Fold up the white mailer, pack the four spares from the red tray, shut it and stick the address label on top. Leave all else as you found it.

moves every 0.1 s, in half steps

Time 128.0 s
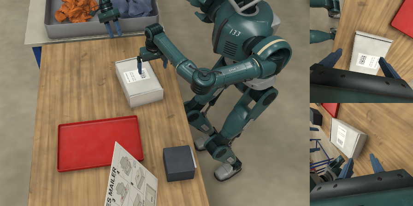C551 R457793598531582452424552539053e508751658 L505789537497600499407497465110e552748480

R500500500500500500540 L551464471e524462454
R500502500500500500540 L521484491
R498502501500500500539
L500502500
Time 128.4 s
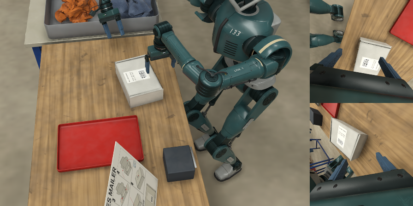C551 R457793598531582452424552539089e508750658 L512784534497600499407497464110e556743474

R500500500
hold
hold
R500500500500500500460 L476514509500500500460
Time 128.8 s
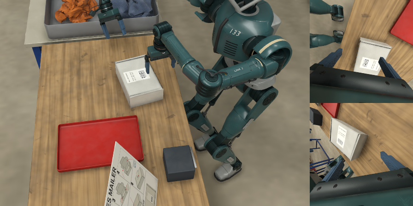C551 R457793598531582452424552539110e508750658 L512784533498600499407498465110e556743474

R500500500500500500460 L454528520500500500460
R500502500500500500460 L444538523500500500460
R500500500500500500460 L444538523498500501460
R500500500500500500460 L445536522498500501460
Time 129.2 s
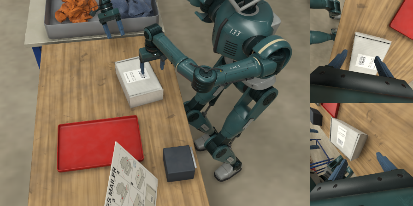C551 R457793598531582452424552539082e508750658 L501791538498600499407498464077e551746482

R500500500500500500460 L445536522500500500460
R500500500500500500460 L445536522501502502460
R500500500500500500460 L448536519500502503460
R500500500500500500460 L459540516500500503462
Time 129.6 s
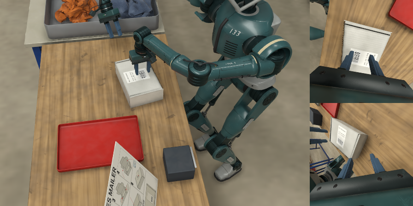C551 R457793598531582452424552539046e508750658 L490798542498600499406498465041e548749494

R500500500500500500460 L472546513500500500500
R500500500500500500463 L487548506
L496544501
L500534500
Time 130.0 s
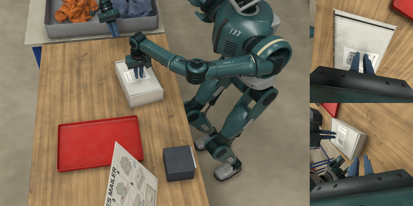C551 R457793598531582452424552539010e508750658 L486808544498600499406498465012e547753499

L500526500
L499522498
L500518500
L500514500
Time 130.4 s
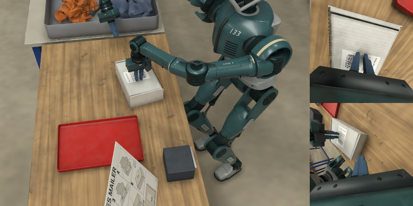C551 R457792598531582452424552539000e508750658 L486811544497600499406497465012e547755499

hold
hold
L503476497
R499504493 L511440494500500500540
R509510461 L536420481500500500540
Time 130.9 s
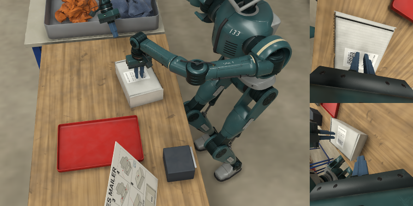C551 R457793597531582452424552540000e508750658 L488804543497600499406497465018e547752497

R521518425 L564426468500500500540
R526526406 L578434456500500500540
R524526404 L581440454502500499540
R524526407 L582440455500500497540
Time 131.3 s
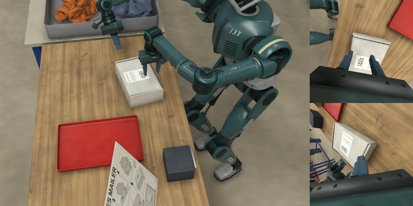C551 R463798578531582452424552539000e505753653 L504790534497600500406497465054e553746480

R524526407500502500500 L579444458499500498540
R524526407 L551466473499500498540
R523526408e480506457 L519488489500500497540
R520532421 L504498499500500497533
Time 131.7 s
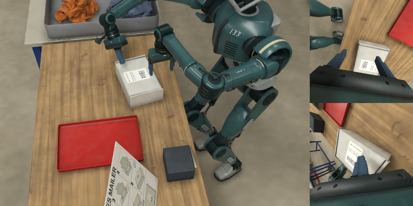C551 R468804559531582452425552540000e500755644 L513784529498600499406497465090e558743470

R515532440 L500500500
R512532464
R506530485
R502526496
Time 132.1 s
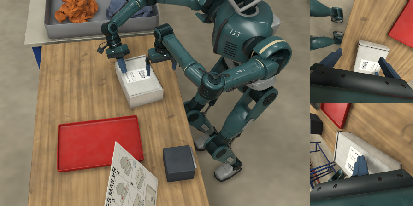C551 R470811552531582452425552540000e498758639 L513784530498600499406497465110e558743470

R500520497
R499512498
hold
hold
R494480521500500500540
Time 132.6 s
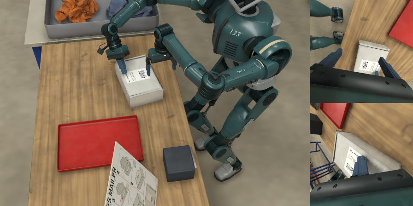C551 R470812552531582451425552540000e498759639 L513784530498600499406497465110e558743470

R484452547500500500540
R470442580500500500540
R462450604500500500540e518472547
R458460615500500500540
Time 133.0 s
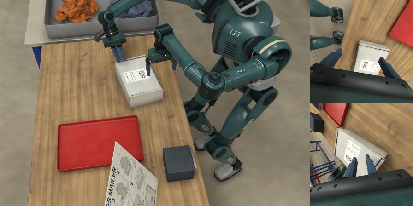C551 R464802567531582452425552540030e501755646 L513784530498600499406497465110e558743470

R458460618500500500540
R459462617500500500540
R460464609500500500540
R475478570500500500540
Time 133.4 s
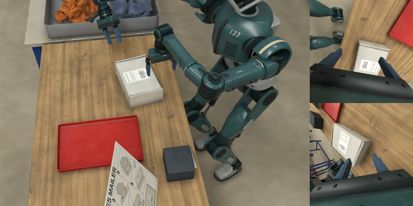C551 R455794591531582451425552540066e505752654 L513784530498600499406497465110e558743470

R491492523500498500540
R498500501500500500535
R500500497
hold
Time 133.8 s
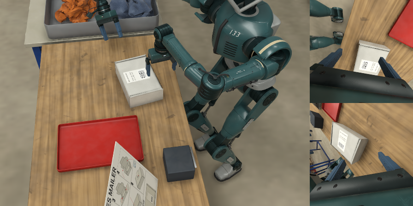C551 R454793594531581451425552540102e505752654 L513784529498600499406497465110e558743470

hold
hold
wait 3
R503500500
hold
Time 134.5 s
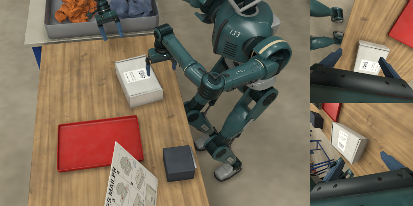C551 R454793594531582451425552540110e505752654 L513784530498600499406497465110e558743471

hold
hold
hold
hold
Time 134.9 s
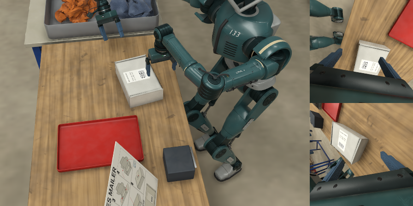C551 R455793594531582451425552540110e505752655 L513784530498600499406497465110e558743471

hold
hold
hold
hold
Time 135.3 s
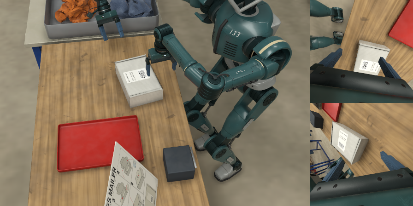C551 R455793594531582451425552540110e505752655 L513784530498600499406497465110e558743471

done
